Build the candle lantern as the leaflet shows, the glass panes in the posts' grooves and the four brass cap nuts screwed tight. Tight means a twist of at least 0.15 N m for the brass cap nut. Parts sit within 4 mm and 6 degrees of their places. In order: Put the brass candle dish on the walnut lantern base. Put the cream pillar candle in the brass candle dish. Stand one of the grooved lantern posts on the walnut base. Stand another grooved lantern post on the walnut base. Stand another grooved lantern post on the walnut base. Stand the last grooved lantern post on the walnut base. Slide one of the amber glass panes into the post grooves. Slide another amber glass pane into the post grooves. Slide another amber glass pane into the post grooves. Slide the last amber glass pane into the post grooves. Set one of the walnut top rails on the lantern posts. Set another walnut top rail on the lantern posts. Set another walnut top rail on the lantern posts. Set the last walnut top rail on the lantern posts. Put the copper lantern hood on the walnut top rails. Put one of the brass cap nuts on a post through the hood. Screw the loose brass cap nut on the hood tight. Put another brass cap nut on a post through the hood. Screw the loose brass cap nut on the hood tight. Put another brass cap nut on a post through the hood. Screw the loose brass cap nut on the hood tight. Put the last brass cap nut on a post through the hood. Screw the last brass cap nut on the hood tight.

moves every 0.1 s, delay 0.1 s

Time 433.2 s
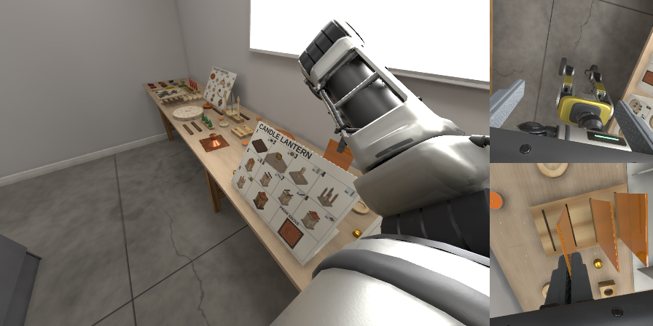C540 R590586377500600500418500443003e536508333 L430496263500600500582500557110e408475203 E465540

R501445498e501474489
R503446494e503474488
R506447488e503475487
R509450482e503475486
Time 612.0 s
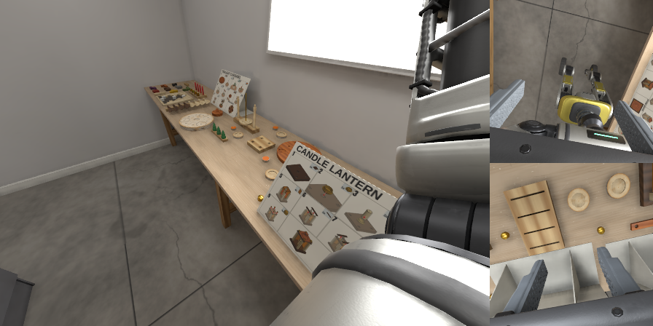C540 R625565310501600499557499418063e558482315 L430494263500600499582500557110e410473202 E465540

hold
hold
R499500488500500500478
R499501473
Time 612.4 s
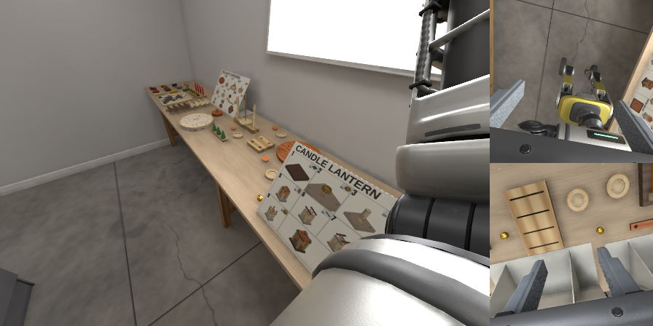C540 R625565310500600499557499418063e558482315 L430494263500600500582500557110e410473203 E465540

R499507462
R499515458
R499526461
R500534467e525509499
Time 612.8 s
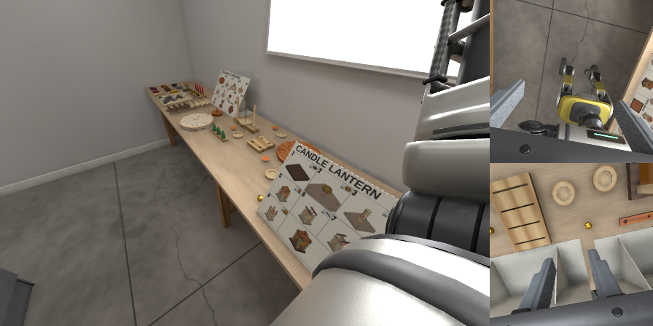C540 R624569294500600500557500418041e565479310 L430494263500600500582500557110e410473203 E465540

R500542475e528520508
R500546482e529525509
R499548489e528528509
R499549494e528528506
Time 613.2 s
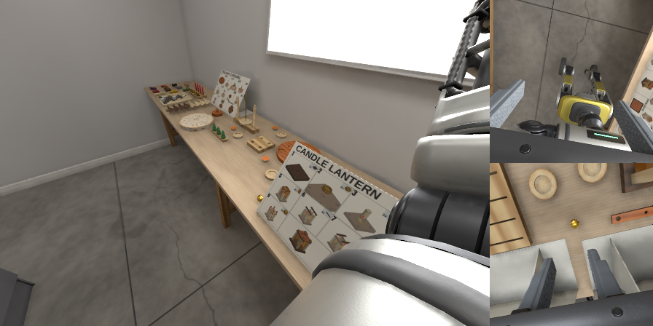C540 R624588284500600499557500418041e577489314 L430494263500600500582500557110e410473203 E465540

R500549498e527530505
R500550500e526531503
R500549500e524534502
R500545500501499500500e522532500
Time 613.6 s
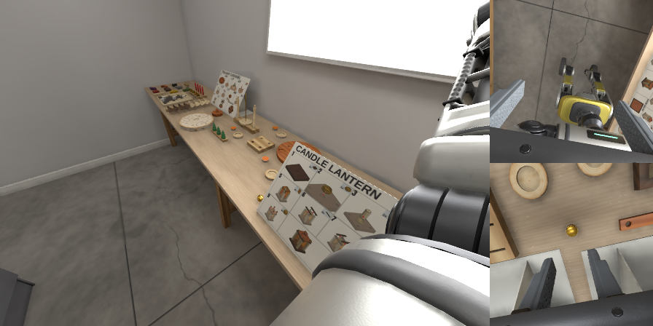C540 R624610283500600499557499418041e588503315 L430494263500600500582500557110e410474203 E465540

R500536500
R500526500
R500514501
hold
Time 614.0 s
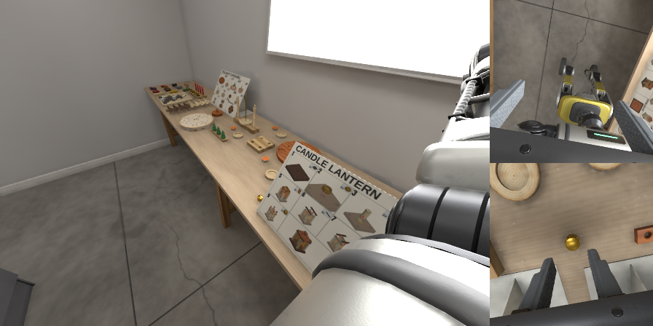C540 R624624283500600500558500418041e594511314 L430494263500600500582500557110e409473203 E465540

hold
hold
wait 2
R501500499
hold
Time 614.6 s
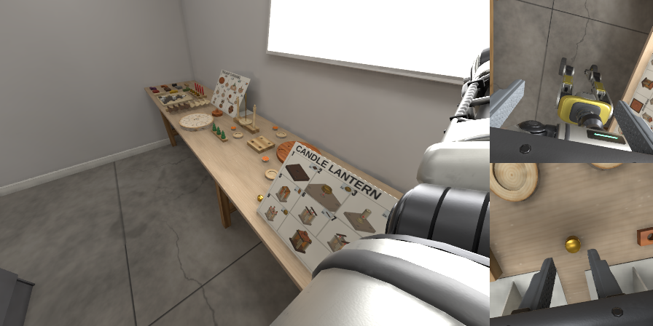C540 R624624283500600500558500418041e594511314 L430494263500600500582500557110e410473203 E465540

hold
hold
R500511499
R499523499
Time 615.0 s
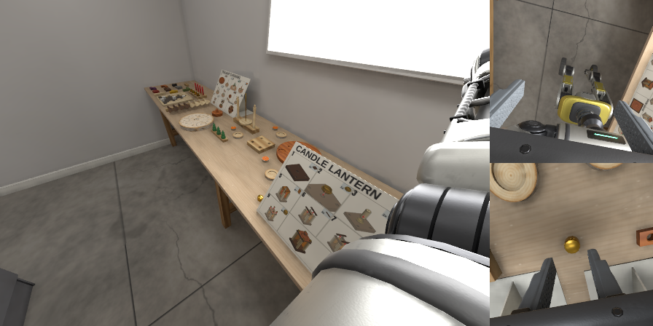C540 R624626282500600500558500418041e595513314 L430494263500600500582500557110e410473203 E465540

R499529500e510523498
R500528500e508523499
R500521499e507516497
R500513499
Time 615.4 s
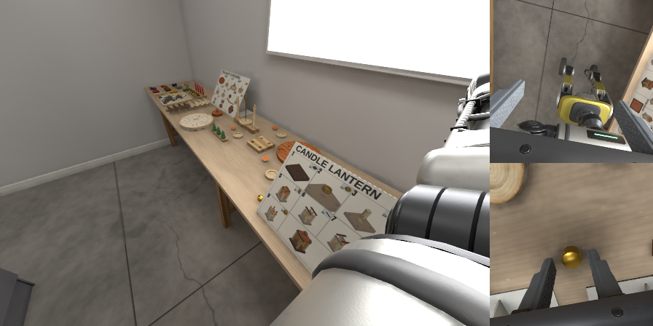C540 R624637282500600500558500418041e599521312 L430494263500600500582500557110e409473203 E465540

R500506500500501499500
hold
R500500500500500500500
hold
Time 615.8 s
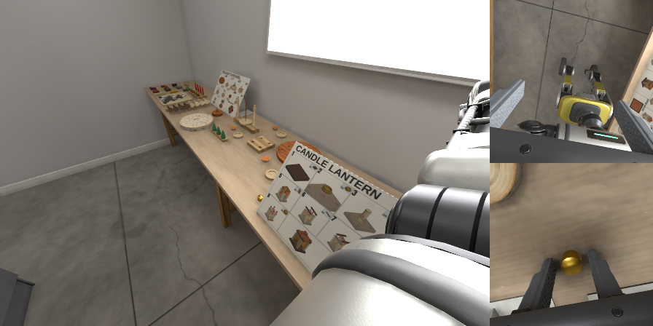C540 R624639282500600500557500418041e600522312 L430494263500600500582500557110e410473203 E465540

hold
R500499500500500500492
hold
R500500500500500500492
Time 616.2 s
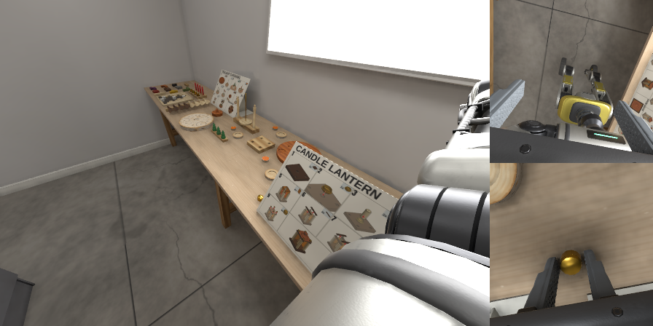C540 R624639282500600500557500418033e600522312 L430494263500600500582500557110e410473203 E465540

hold
R500500500500500500492
hold
R500499500
R500495500
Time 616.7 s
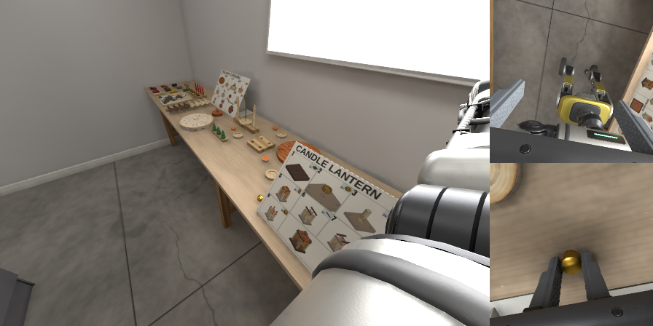C540 R624639282500600500557500418025e600522312 L430494263500600500582500557110e410473203 E465540

R500488500500499500500
R500478500500493500500
R500469500500486500500
R500459500500479500500
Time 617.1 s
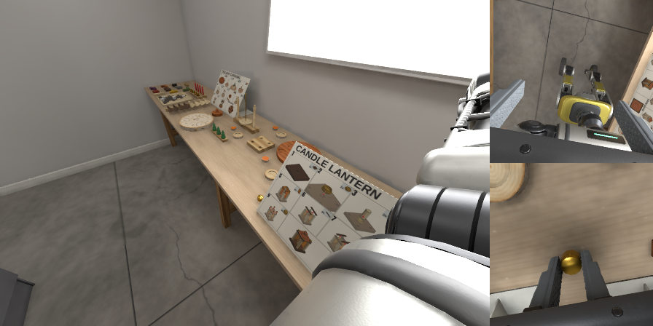C540 R624632282500600500563500422025e596516314 L430494263500600500582500557110e409473203 E465540

R500451500500474500500
R500447500500472500500
R500447500499471501500
R500447501499471501500
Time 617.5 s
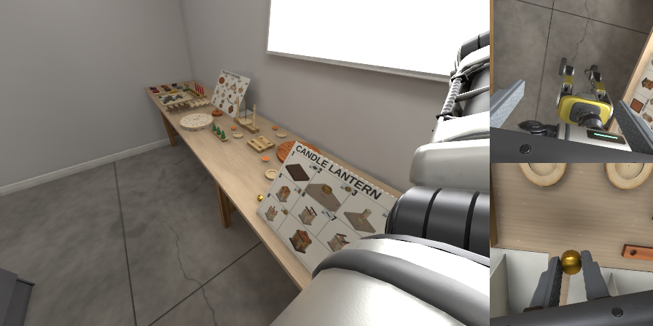C540 R624610282501600500588499452025e585504319 L430494263500600500582500557110e410473203 E465540

R499448503500471500500
R498448507500471500500
R497450513500471501500
R495454522500471501500
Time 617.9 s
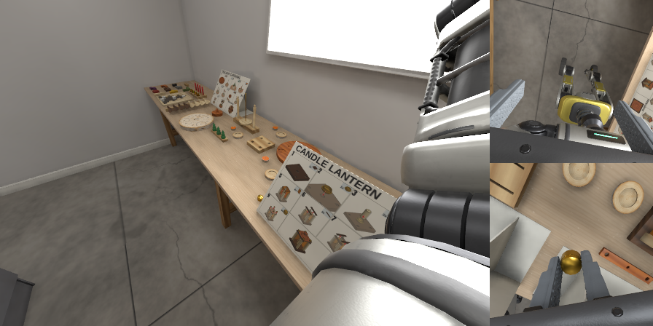C540 R623588285501600500600499494025e571493320 L430494263500600500582500557110e410473203 E465540

R493459531500471500500
R491467539500471500500
R490475545500471501500
R489484549500471500500
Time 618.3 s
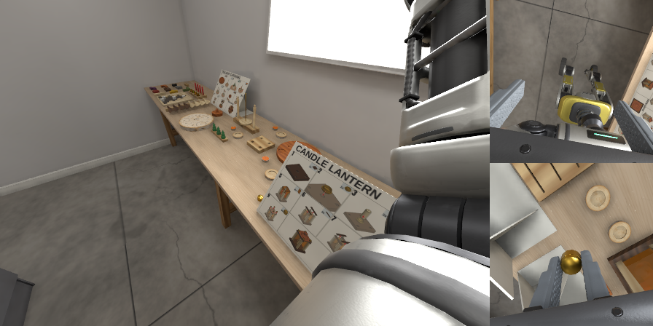C540 R620571299500600500593500537025e556487320 L430494263500600500582500557110e410473203 E465540

R489490551500471500500
R488495552500471500500
R488499552501472500500
R489500551501472500500
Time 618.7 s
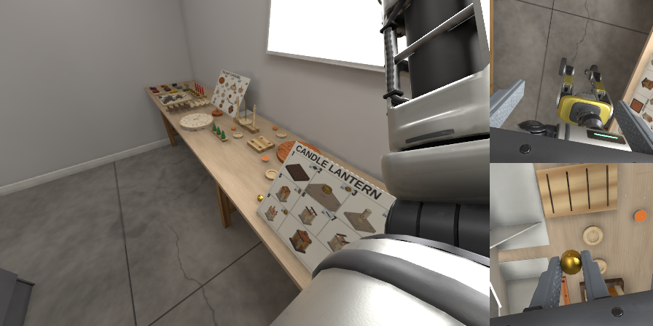C540 R615568321501600499568500573025e547486320 L430494263500600500582500557110e410473203 E465540

R489500548500473501500
R491500538500479501500
R494500525501486500500
R497500513501493500500
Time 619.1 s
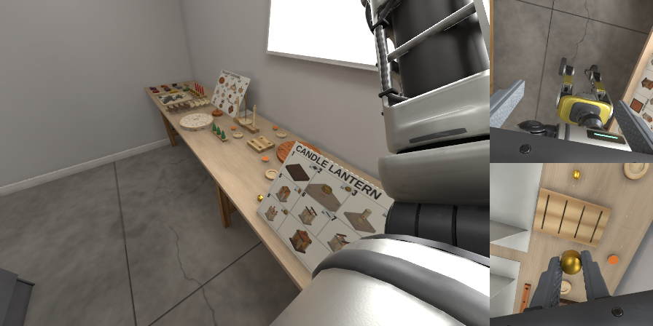C540 R610568339500600499538501592025e546487321 L430494263500600500582500557110e410473203 E465540

R499499504
hold
hold
B499500500
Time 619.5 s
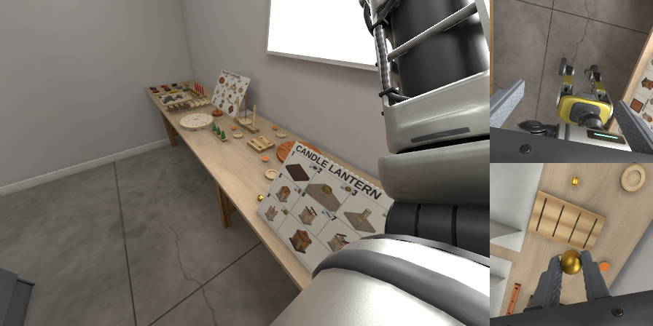C540 R610568341500600500535500594025e546487321 L430494263500600500582500557110e410473203 E465540

B494500500
B486500500
B477500500
B467500500
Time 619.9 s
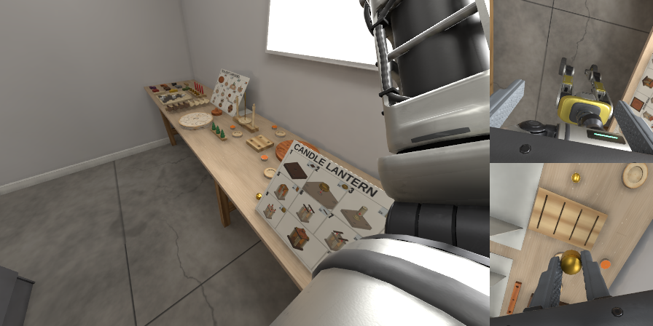C540 R610568341500600500535500594025e546487321 L430494263500600499582500557110e410473203 E465540

B458500500
B451500501
B444500501
B439500501
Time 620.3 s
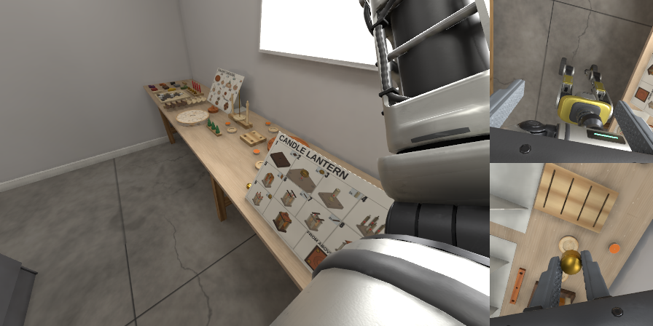C540 R610568341500600500535500594025e546487321 L430494263500600500582500557110e410473203 E465540

B435500500
B433500500
B431500500
B432500501
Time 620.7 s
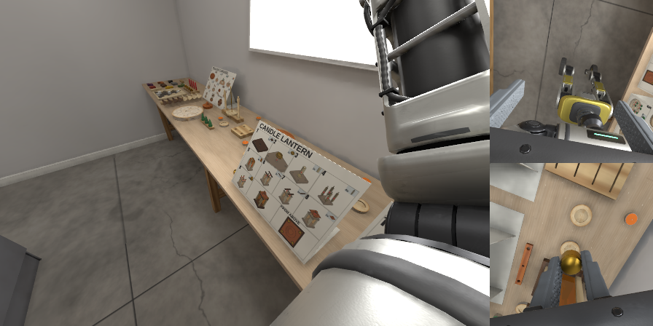C540 R610568341500600500535500594025e546487321 L430494263500600500582500557110e410473203 E465540

B433500501
B437500501
B441500500
B447500500
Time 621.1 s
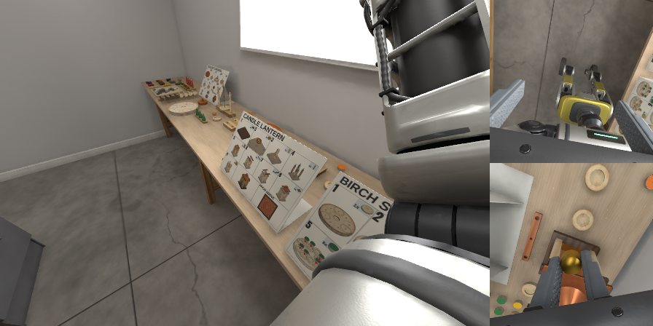C540 R610568341500600500535500594025e545487322 L430494263500600500582500557110e409473203 E465540

B453500500
B461500501
B470500500
B480500500
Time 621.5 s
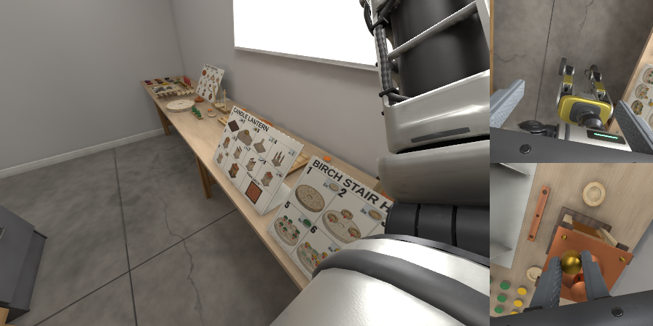C539 R610568341500600500535500594025e545487322 L430494263500600500582500557110e409473203 E465540

B489500500
hold
hold
hold
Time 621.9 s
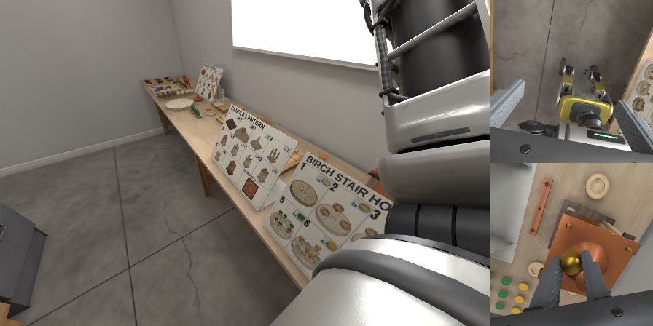C540 R610568341500600500535500594025e546487321 L430494263500600500582500557110e410473203 E465540

hold
hold
hold
hold
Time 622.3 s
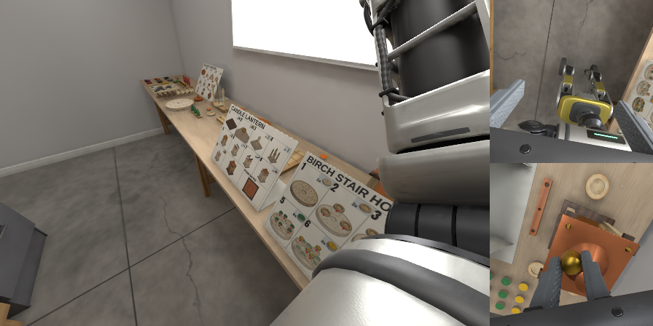C540 R610568341500600500535500594025e546487321 L430494263500600500582500557110e410473203 E465540

R499511501
R499523501
R500527501
R500523501
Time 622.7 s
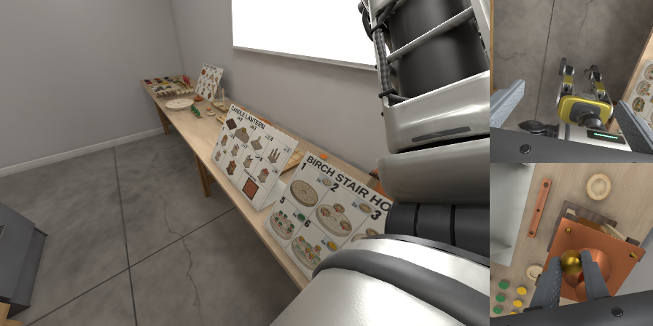C540 R610575341500600500535500594025e547489323 L430494263500600500582500557110e409473203 E465540

R500513500
hold
hold
hold
hold
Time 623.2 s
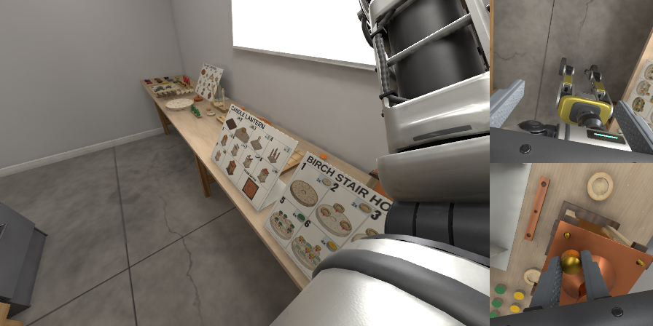C540 R610579341500600500535500594025e548490324 L430494263500600500582500557110e410473203 E465540

R499500500
R499500501
hold
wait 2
R493504502
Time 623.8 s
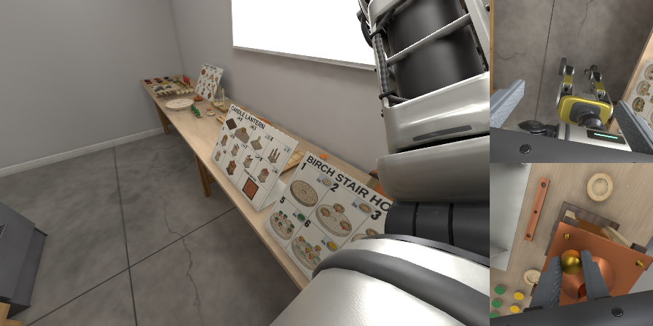C540 R609579342500600500535500594025e548490324 L430494263500600500582500557110e410473203 E465540

R487507503
R488507503
R492505503
R496502502
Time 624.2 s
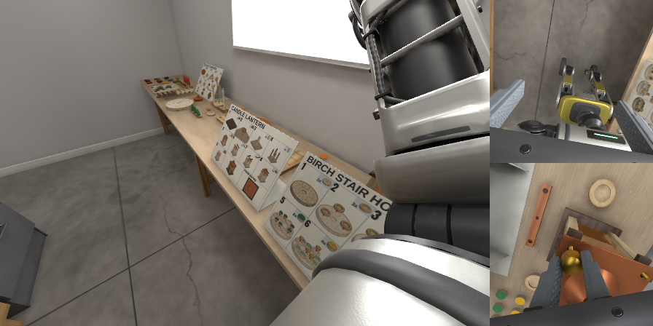C540 R605582343500600500535500594025e545491325 L430494263500600500582500557110e410473203 E465540

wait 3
R500500500
R500501500
R499503500
R499504500
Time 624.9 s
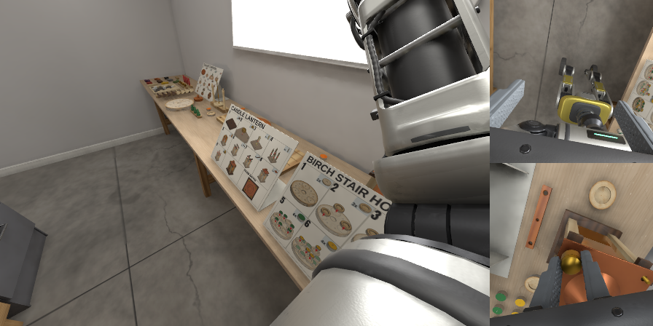C540 R605582343500600500535500594025e545491325 L430494263500600500582500557110e410473203 E465540

R500505500
R501505500
R501504500
R500504500
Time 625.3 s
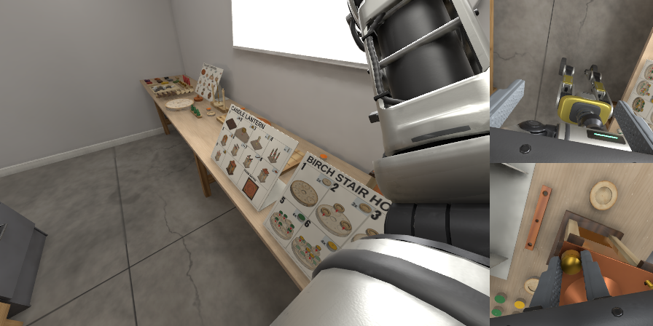C540 R604584343500600500535500594025e546492325 L430494263500600500582500557110e410473203 E465540

R500504500
R500504500
R500503500
R500500500
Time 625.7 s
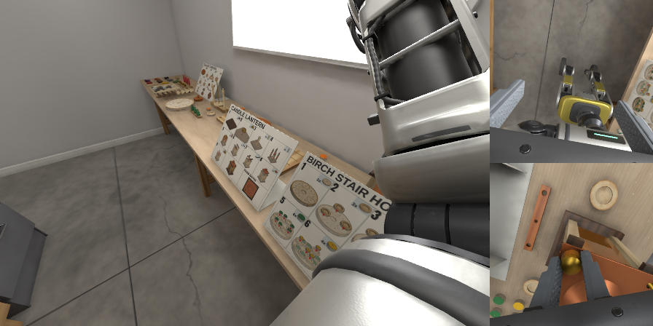C540 R605586343500600500535500594025e546492326 L430494263500600500582500557110e410473203 E465540

R500499500
hold
hold
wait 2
R499499500500522500490
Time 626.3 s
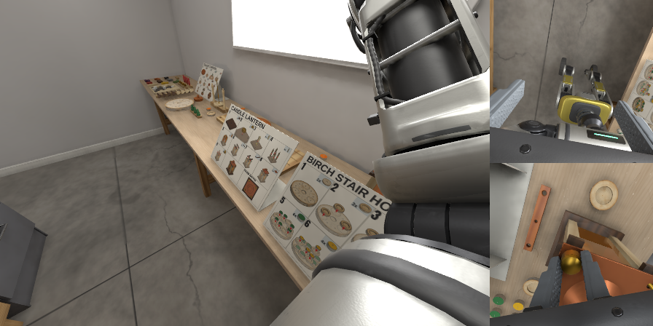C540 R604586343500600500535500594025e546492325 L430494263500600500582500557110e410473203 E465540

R499499500500544500500
R500499500500553500500
R500499500500554500500
R500499500500554500500
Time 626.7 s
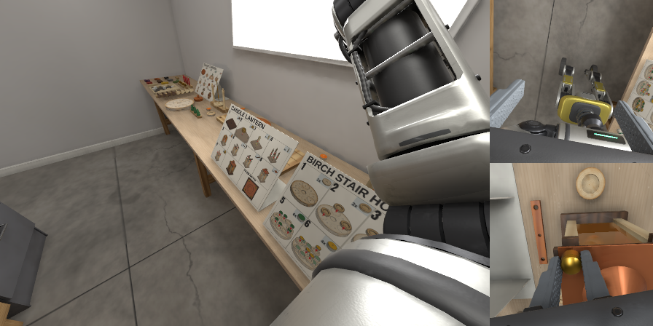C540 R604586343500600500583500556025e542498329 L430494263500600500582500557110e410473203 E465540

R500499500500554500500
R500499500500554500500
R500499500500554500500
R500499500500554500500
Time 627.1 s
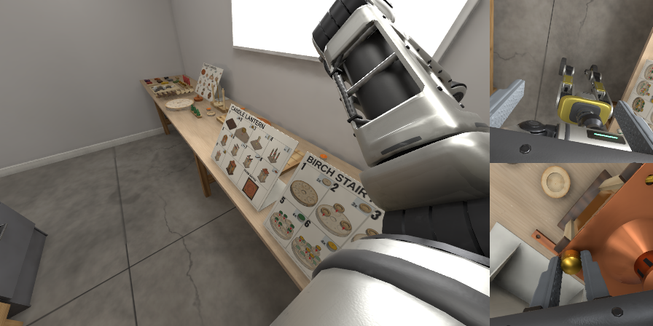C540 R604586343500600500598500479025e538505332 L430494263500600500582500557110e410473203 E465540

R500499500500554500500
R500499500500554500500
R500499499500554500500
R500499499500554500500
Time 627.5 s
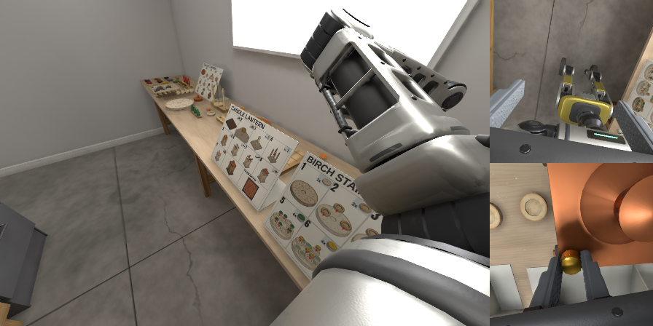C540 R604586343500600500552500415025e536510334 L430494263500600500582500557110e410473203 E465540

R500499500500554500500
R500499500500554500500
R500499500500554500500
R500499500500554500500
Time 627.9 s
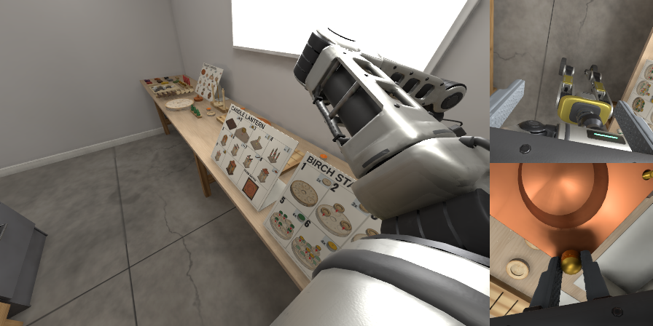C540 R604586343500600500475500403025e534515335 L430494263500600500582500557110e410473203 E465540

R500499500500554500500
R500499500500555500500
R500499499500555500500
R500499499500554500500
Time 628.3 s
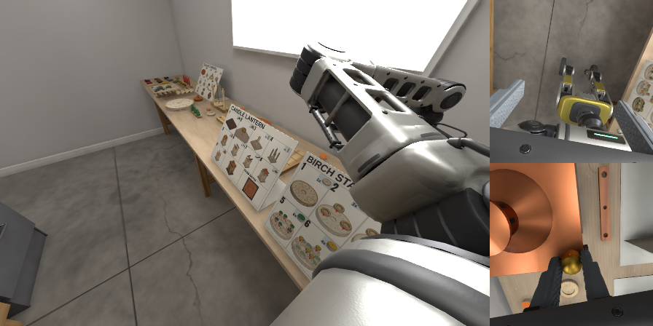C540 R604586343500600500412500452025e533519336 L430494263500600500582500557110e409473203 E465540

R500499500500554500500
R500499500500554500500
R500500500500554500500
R500500500500554500500
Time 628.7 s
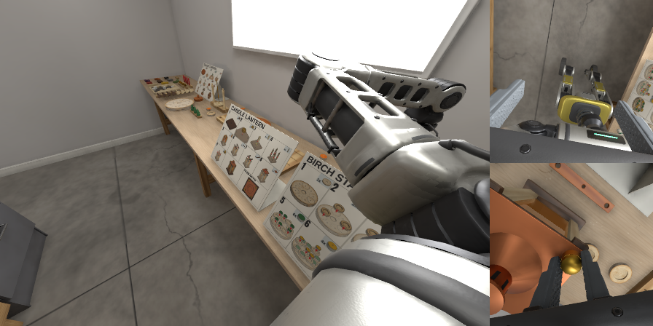C540 R604586343500600500405500530025e533523337 L430494263500600500582500557110e410473203 E465540

R500499500500554500500
R500499500500554500500
R499499500501551500500
R499499499501532500500
